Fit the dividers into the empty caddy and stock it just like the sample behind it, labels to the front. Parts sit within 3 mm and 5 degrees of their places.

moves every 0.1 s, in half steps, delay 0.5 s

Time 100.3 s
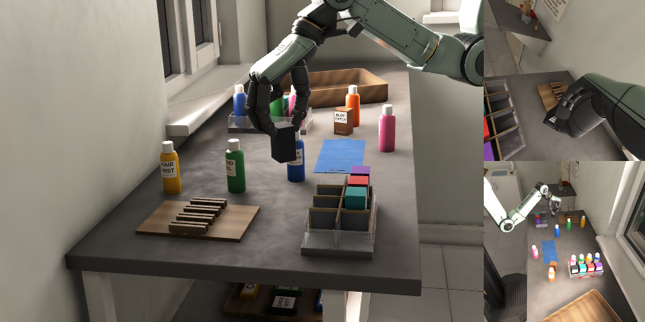C519 R516577513500600501404501472029t519531649i531579650m508580650r487551568e615559552

R549502406500530500500
R547506416500528500500
R545514427498522498500
R532524449498516498500
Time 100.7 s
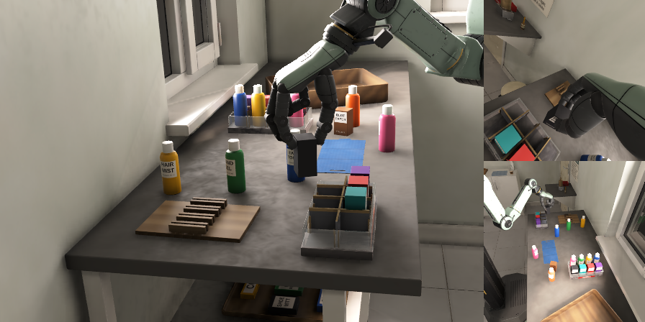C519 R525577493500600500400500498029t519531649i531579650m508580650r487551568e616558545

R517532475500512500500
R506528492500506498500
R502512498
R500502500498500500500
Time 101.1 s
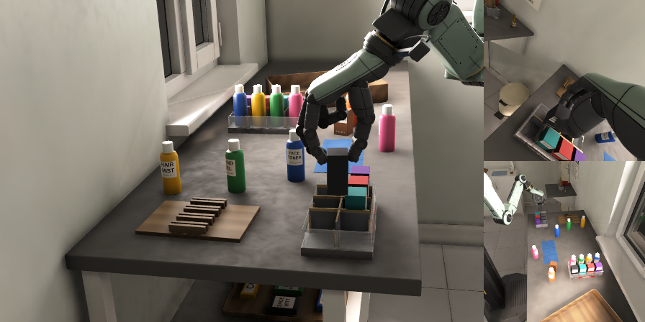C519 R536579474499600500402500519029t519531649i531579650m508580650r487551568e615556535

hold
R500500500500500500500
R500506500
R502516500502502500500t500510498i500494499r500501499
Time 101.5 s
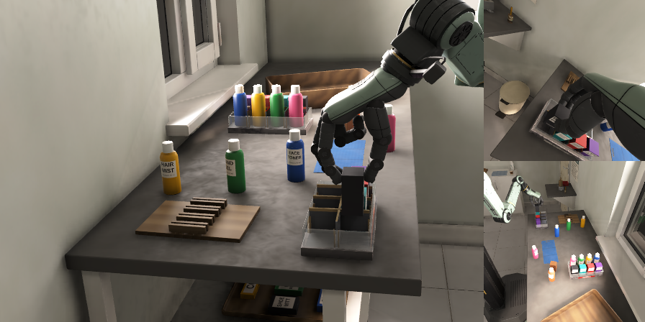C519 R538584470500600500403500525029t519531649i531579650m508580650r487551568e616556533

R502530502504502500500
R502542502
R500546500
R500540500
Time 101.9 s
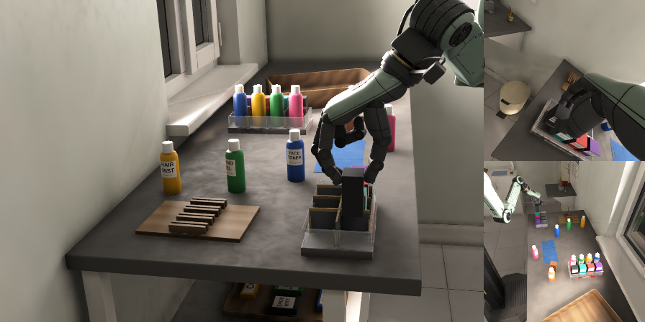C519 R538584470500600500403500525029t519531649i531579650m508580650r487551568e616556533

R500528500
R500518500
R500510500
hold
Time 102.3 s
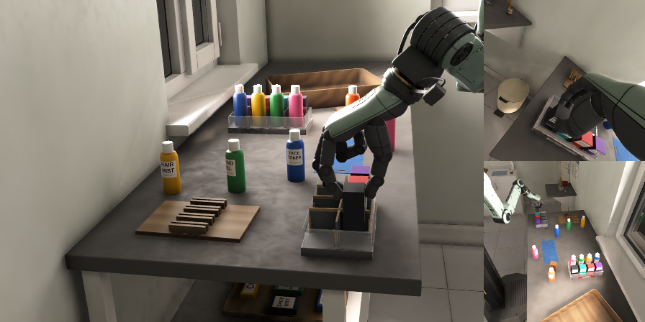C519 R539593470500600502403500526029t519531649i531579650m508580650r487552567e617556534

hold
Rt501507499i499496499m500497499
Rt500502500i500499500m500499500
Rt500499500i500501500m500501500
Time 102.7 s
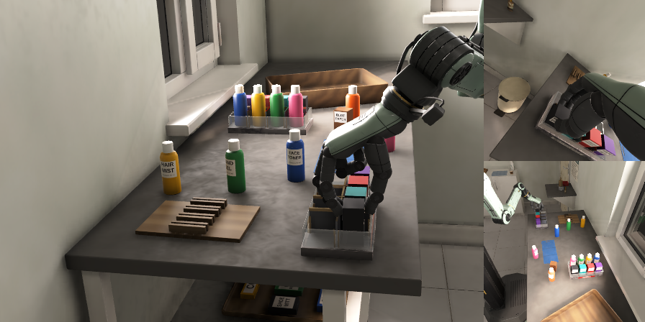C519 R539598470500600501403499526029t518531649i531579650m508580650r487552567e618556535

hold
Rt500499500i500501500m500501500
Ri500501500m500501500
Rt500497500i500504500m500504500
Rt501494500i500508500m500506500r500498504
Rt501495500i500506500r500497507
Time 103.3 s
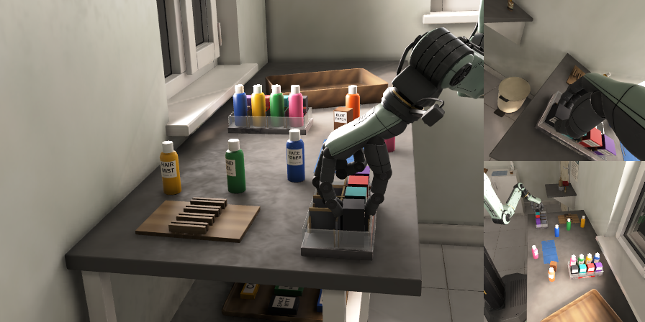C519 R539598470500600501403499526033t518529649i531580650m508582650r487552567e618557535

Rt501498500r500498509
Rr500499507
Rr500500505
R500494500r500500503
R500470502r500500502
R500446504
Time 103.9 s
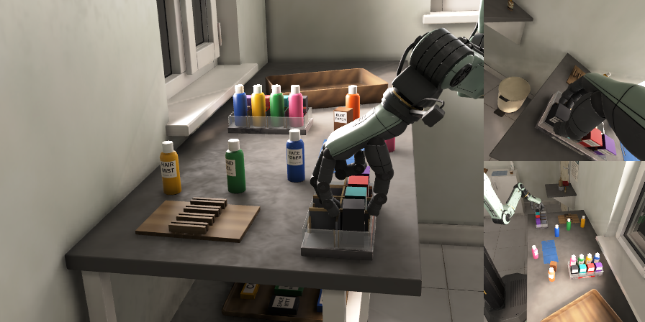C519 R539598470500600501403499526044t519524649i531587650m509588650r487549572e618557535

R498436514500502500500
R493436530500504500500
R488448556500506500500
R487466576500506500500
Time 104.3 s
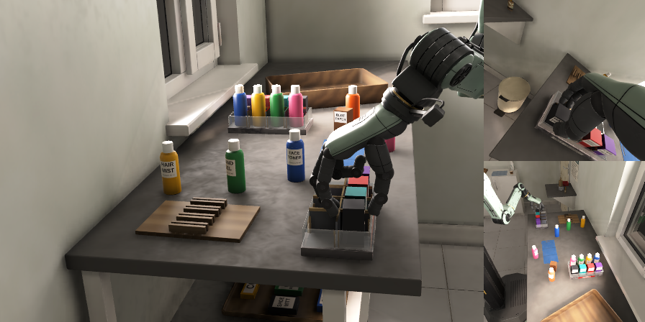C519 R539597470500600501403499526044t519524649i531588650m509588650r487549579e618556535

R485484592500508500500
R482494601500510498500
R482500603500510498500
R482502601502508500500
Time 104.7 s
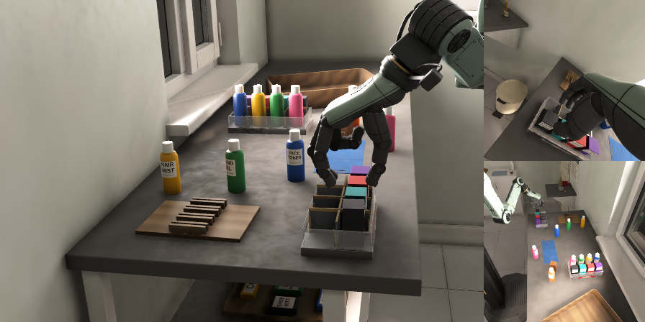C519 R538583475499600501404499528044t519524649i531588650m509588650r487549579e617556536

R480500601502508502500
R480500603500510502500
R482500603502510500500
R482500601502510500500
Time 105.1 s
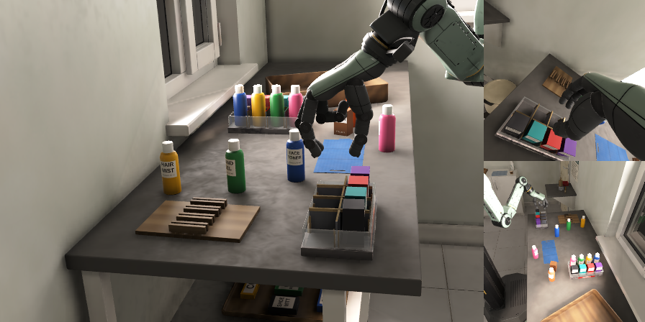C519 R534579496500600500406500534044t519524649i531588650m509588650r487549579e620559546

R482500601502510500500
R482500601502508502500
R483502593502506502500
R485504582500506500500
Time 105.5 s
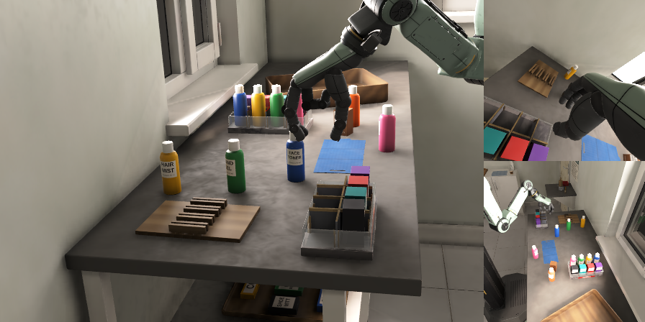C519 R529579519500600500409500541044t519524649i531588650m509588650r487549579e625560553

R490514556
R493522530502504502500
R498516512
R500504502502500500500
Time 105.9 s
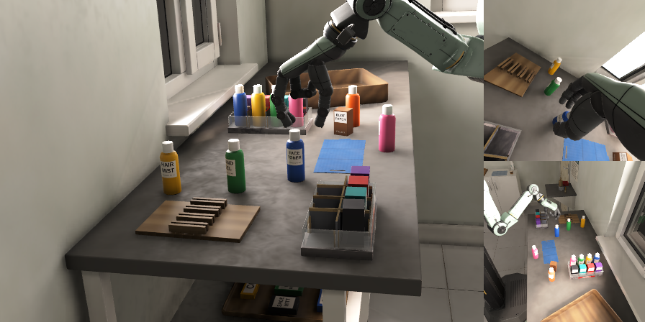C519 R525580544500600500411500547044t519524649i531588650m509588650r487549579e627560557

hold
R500500500
R500502500t500503500i499497500m500497500
R500508500t500506500i499494500m500495500
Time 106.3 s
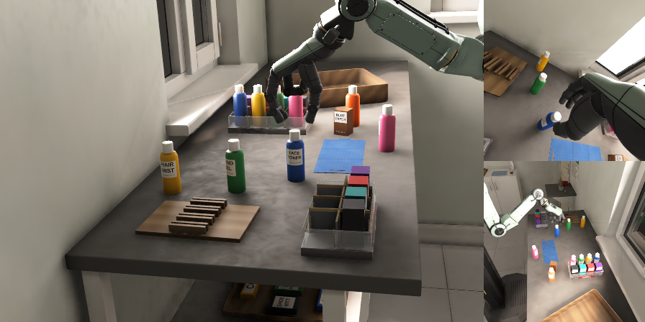C519 R523583553500600499413500549044t519524649i531588650m508588650r487549579e629561558

R500516498i500494500m500495500
R500524500500498502500t500501500i500499500m500499500
R500528500t500504499i500497499m500497499r500500499
R500526500500500500500t500501500i500499500m500498500r500500501
